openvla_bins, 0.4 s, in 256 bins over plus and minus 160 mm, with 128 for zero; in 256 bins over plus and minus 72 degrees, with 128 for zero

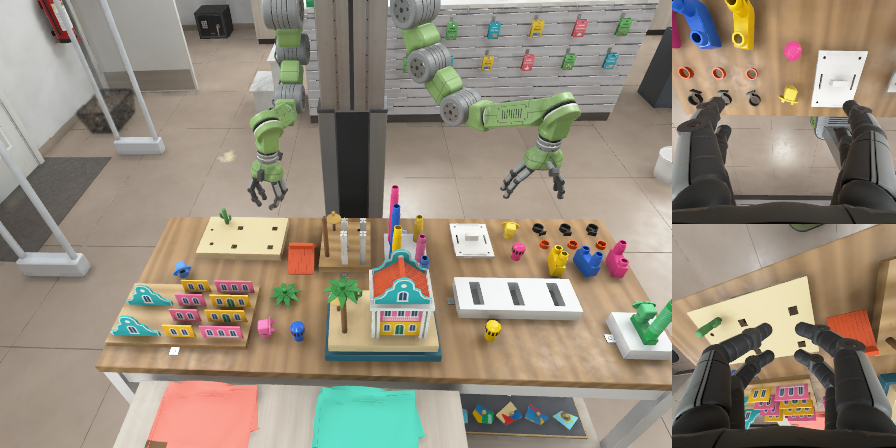R -214 -72 1334, -9 78 62, 94 26 -20, 25, tips 18 -20 146, 18 20 146, -18 20 147, -18 -20 147. L 564 -95 1225, 4 73 68, -100 -1 8, 126, tips 18 74 147, 18 -74 147, -18 -74 147, -18 74 147. Base. Camera 986, -4 -73 -68

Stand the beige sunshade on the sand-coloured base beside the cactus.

215 133 117 121 157 159 50 128 128 128 128 128 128 128 128 128 128 128 128 128 128 128 128 128 128 255 128 128 128 128 128 128 128 128 128 128 128 128 128 128 128
